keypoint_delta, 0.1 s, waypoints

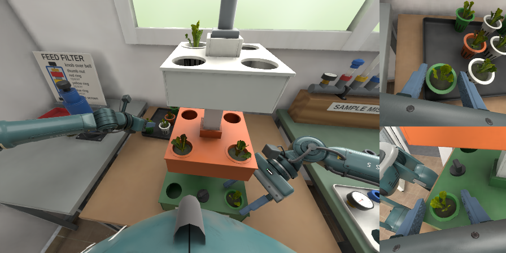R 123 375 135, -78 54 -32, -38 0 93, 61. L -197 402 468, 33 64 69, 90 0 -44, 53. Base. Head 0 42. Camera 467, 0 67 74, 100 0 0

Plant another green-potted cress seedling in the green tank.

R508496505499498498499499498 L500491497498499501506500497 B500500500 E500495
